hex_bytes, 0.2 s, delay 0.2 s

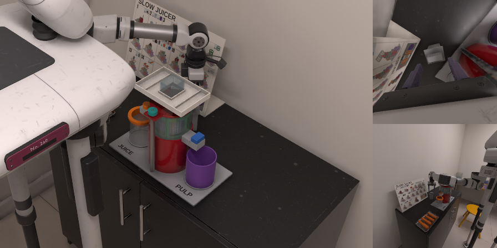R 75 1119 1439, -1 100 0, 7 0 -100, 64. Base. Camera 1267, 3 66 75, 100 -5 0

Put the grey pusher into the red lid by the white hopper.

8057FC8068008008006A5800800800
